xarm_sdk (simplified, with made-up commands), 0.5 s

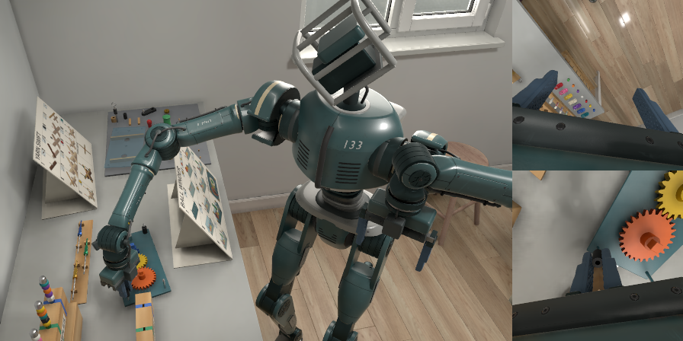R 547 -364 837, 1 0 -100, -98 -20 -1, 14. L 358 260 1247, 0 0 -100, -4 100 0, 110. Base. Camera 1011 389 1932, -64 -44 -63, -58 82 2
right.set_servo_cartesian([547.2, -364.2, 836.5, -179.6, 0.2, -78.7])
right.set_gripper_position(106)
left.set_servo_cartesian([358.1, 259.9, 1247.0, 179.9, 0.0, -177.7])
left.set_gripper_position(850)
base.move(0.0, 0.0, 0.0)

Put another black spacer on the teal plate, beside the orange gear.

right.set_servo_cartesian([547.3, -364.3, 824.4, -179.6, 0.2, -78.7])
right.set_gripper_position(2)
